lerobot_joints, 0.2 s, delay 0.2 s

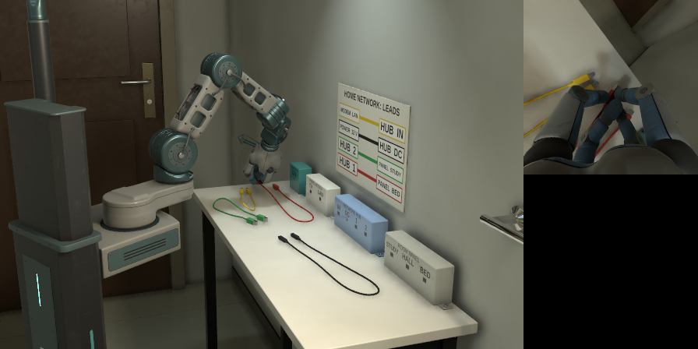R joints -1 22 28 111 -38 32 28, 638 44 43, 22 48 -85, 91 -42 0, 10, tips 0 -17 157, 22 0 157, 0 12 159, 12 0 137. Torso joints 538. Base. Camera -942 -1349 666, 72 63 -28, 66 -75 0
{"j1.pos": -1.4, "j2.pos": 22.1, "j3.pos": 28.0, "j4.pos": 110.5, "j5.pos": -38.4, "j6.pos": 32.3, "j7.pos": 28.0, "grip.pos": 6, "thumb_x.pos": 0.0, "thumb_y.pos": -17.0, "thumb_z.pos": 157.4, "index_x.pos": 21.8, "index_y.pos": 0.0, "index_z.pos": 157.4, "middle_x.pos": 0.0, "middle_y.pos": 12.3, "middle_z.pos": 159.2, "ring_x.pos": 11.6, "ring_y.pos": 0.0, "ring_z.pos": 137.4, "t1.pos": 538.1, "forward.pos": 0.0, "left.pos": 0.0, "turn_left.pos": 0.0}

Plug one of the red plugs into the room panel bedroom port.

{"j1.pos": 0.5, "j2.pos": 22.8, "j3.pos": 25.5, "j4.pos": 111.1, "j5.pos": -40.0, "j6.pos": 35.0, "j7.pos": 27.7, "grip.pos": 0, "thumb_x.pos": 0.0, "thumb_y.pos": -5.0, "thumb_z.pos": 154.4, "index_x.pos": 20.9, "index_y.pos": 0.0, "index_z.pos": 158.1, "middle_x.pos": 0.0, "middle_y.pos": 3.0, "middle_z.pos": 154.6, "ring_x.pos": 11.7, "ring_y.pos": 0.0, "ring_z.pos": 137.5, "t1.pos": 538.1, "forward.pos": 0.3, "left.pos": 0.0, "turn_left.pos": 0.0}
